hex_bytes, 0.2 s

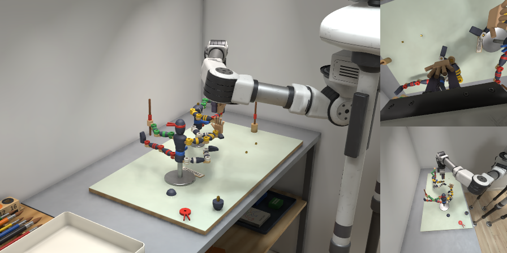R 105 655 1752, 1 100 0, -55 0 -84, 18. Base. Camera 866, 0 38 92, 100 -1 0

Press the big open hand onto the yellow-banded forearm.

7BF85B7DA8068027EDFFF800800800
